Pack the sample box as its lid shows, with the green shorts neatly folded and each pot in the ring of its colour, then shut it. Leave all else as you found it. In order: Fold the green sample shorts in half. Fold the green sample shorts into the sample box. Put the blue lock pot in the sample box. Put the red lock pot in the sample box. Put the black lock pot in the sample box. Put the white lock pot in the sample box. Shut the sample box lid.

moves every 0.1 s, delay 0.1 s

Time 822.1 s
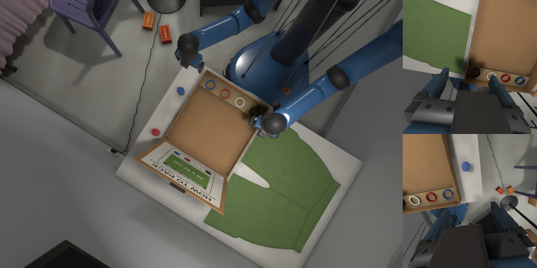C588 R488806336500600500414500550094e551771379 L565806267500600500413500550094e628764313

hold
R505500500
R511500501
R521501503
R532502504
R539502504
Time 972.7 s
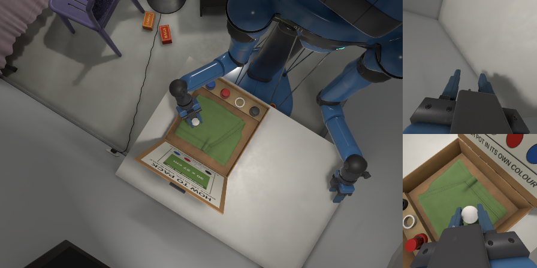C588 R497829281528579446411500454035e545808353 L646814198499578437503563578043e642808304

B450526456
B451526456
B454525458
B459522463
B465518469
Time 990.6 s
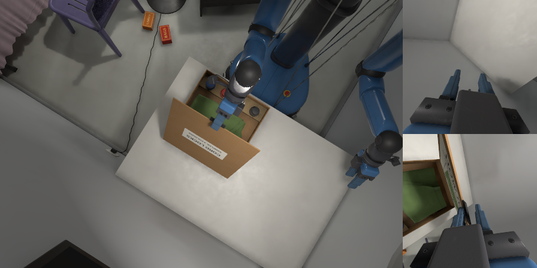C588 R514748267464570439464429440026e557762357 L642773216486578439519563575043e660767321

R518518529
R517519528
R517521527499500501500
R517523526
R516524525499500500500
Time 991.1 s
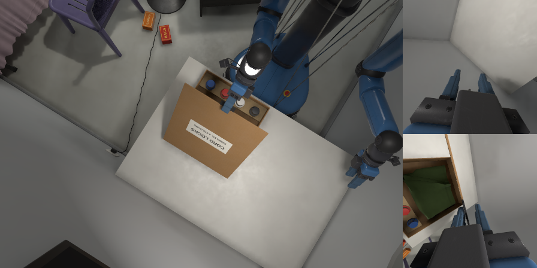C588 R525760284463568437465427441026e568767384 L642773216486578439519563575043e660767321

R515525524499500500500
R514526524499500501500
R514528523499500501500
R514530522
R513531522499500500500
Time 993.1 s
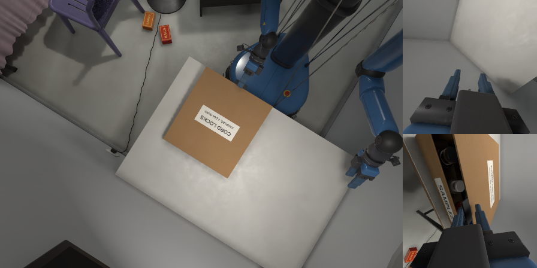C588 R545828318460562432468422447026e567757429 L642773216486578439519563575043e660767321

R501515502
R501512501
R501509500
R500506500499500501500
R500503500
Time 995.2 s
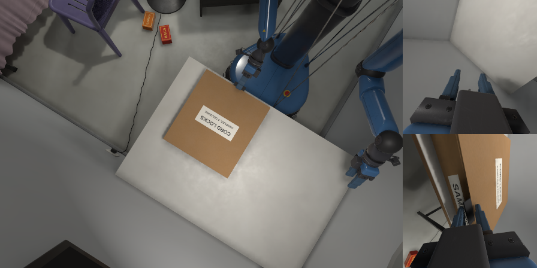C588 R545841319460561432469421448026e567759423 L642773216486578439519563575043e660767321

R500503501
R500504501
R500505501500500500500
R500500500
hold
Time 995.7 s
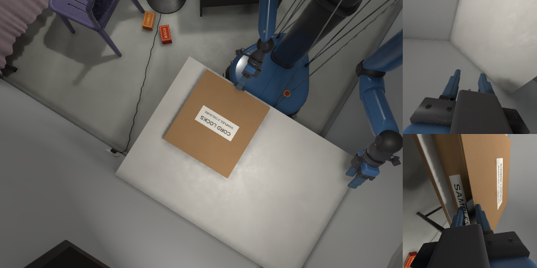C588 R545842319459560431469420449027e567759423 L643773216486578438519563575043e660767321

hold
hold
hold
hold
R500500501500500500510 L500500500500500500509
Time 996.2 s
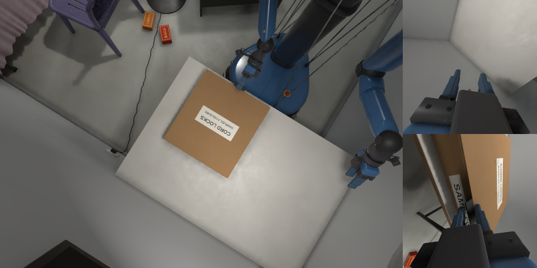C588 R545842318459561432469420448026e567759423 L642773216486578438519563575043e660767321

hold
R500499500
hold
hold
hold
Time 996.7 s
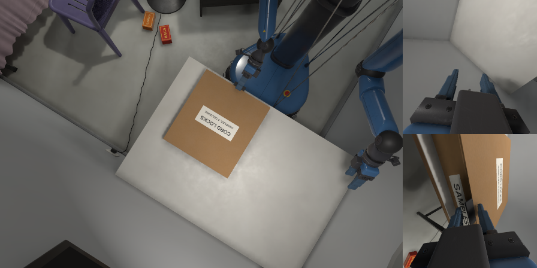C588 R545842319459561432469420448036e567759423 L642773216486578439519563575052e660767321

R500500500500500500506 L500499500500500500508
R500499501
R501498502500500500506 L500500500500500500508
R503497504
R504495507500500500508 L500500500500500500509
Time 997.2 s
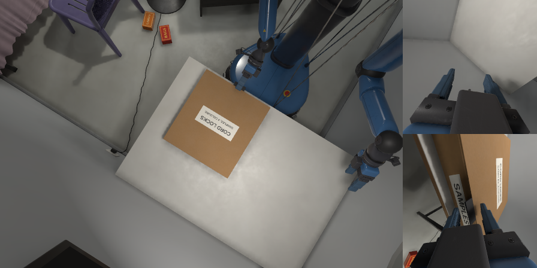C588 R546841319459561432469420448048e566759424 L642773216486578439519563575068e660767321

R505492509
R506490510500500500512 L500499500500500500508
R505488512501500499500
R503486513503500498514 L500500501500500500508
R500483511505500497500
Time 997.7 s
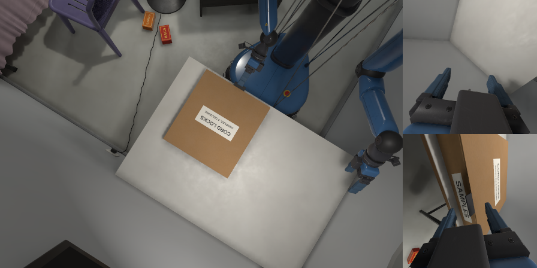C588 R548835326460563433468422446082e561755431 L642773216486578439519563575093e660767321

R496480510507500496512
R493476510508500496500
R491474510508500495500
R490474509509500495500
R490476507509500495500
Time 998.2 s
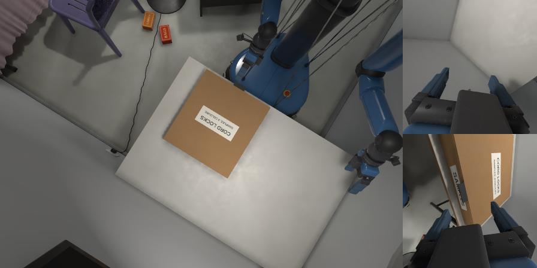C588 R544822331466575444461434436094e577751438 L642773216486578439519563575093e660767321

R492479506507499495500
R494484505506499496500
R496489504504499498500
R497493502502500499500
R499497501501500499500 L500499500
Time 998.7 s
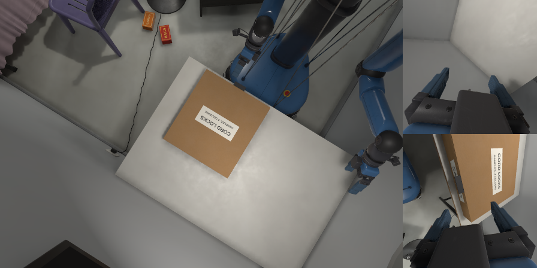C588 R541814333471582451458443429094e588751435 L642773216486578439519563575093e660767321

hold
hold
hold
hold
hold
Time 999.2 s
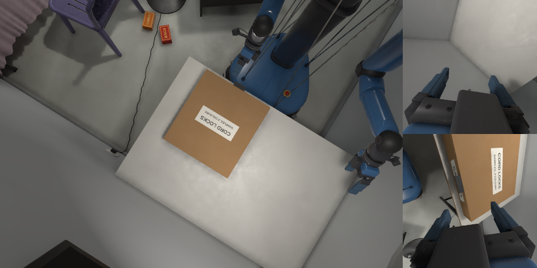C588 R541814333471583452458444429094e588751434 L642773216486578439519563575093e660767321

hold
hold
hold
hold
hold
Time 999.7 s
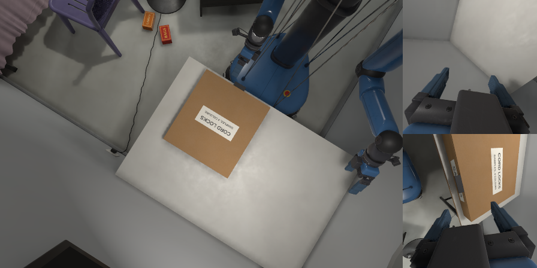C588 R541814333471583451458444429094e588751434 L642773216486578439519563575093e660767321

done
